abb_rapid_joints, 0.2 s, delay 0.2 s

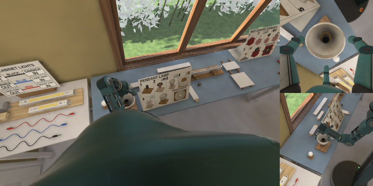R joints -11 12 107 -43 -109 -114, 445 -2 1011, 0 0 -100, -28 96 0, 131, tips 0 -74 153, 64 37 153, -64 37 153. Torso joints 835. Base. Camera 91 -18 1710, 45 -13 -89, -28 -96 0
MoveAbsJ [-10.9,12.2,107.3,-42.6,-108.7,-113.8], vmax, fine, tool0;
g_MoveTo 131.3;
Set_thumb [0.0,-74.5,153.1];
Set_index [63.8,36.8,152.7];
Set_middle [-63.8,36.9,152.7];
Set_torso [834.9];
Set_base [0.0,0.0,0.0];

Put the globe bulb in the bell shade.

MoveAbsJ [-19.9,15.1,105.8,-37.1,-100.1,-126.8], vmax, fine, tool0;
g_MoveTo 100.9;
Set_thumb [0.0,-62.9,152.4];
Set_index [47.6,27.2,152.5];
Set_middle [-47.6,27.2,152.5];
